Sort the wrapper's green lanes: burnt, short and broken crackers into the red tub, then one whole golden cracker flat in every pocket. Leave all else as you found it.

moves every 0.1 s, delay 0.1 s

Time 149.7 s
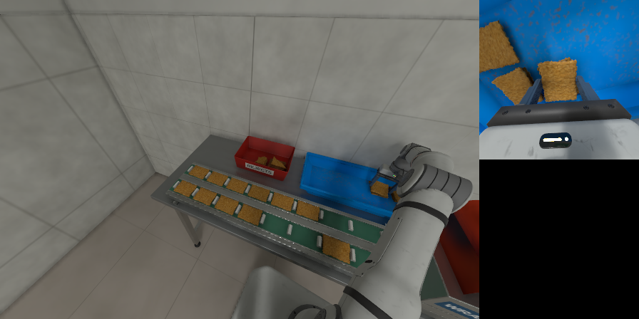C543 R678661373500600500418500557069e616577308 E529544

R485464495500507500500
R471465490500510500500
R459473486500512500500
R452484484500514500500
R449492483500514500500
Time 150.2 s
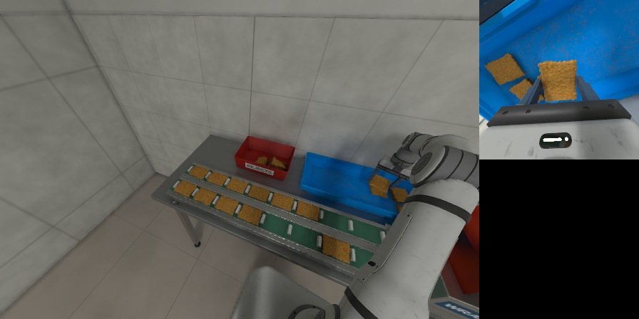C543 R664646368501600500429500570069e608558303 E529544

R448497482499514501500
R448499482499514501500
R449500482500515500500
R448500482500515500500
R448500482500514501500
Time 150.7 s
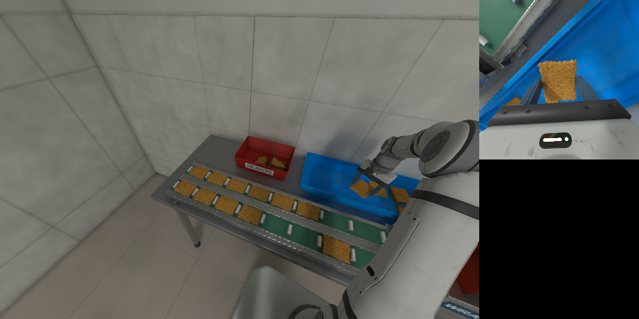C543 R634645357501600500452500588069e588536293 E529544

R449501483500514501500
R449500483499514500500
R448500482499514500500
R448500482500514500500
R448500482500514501500
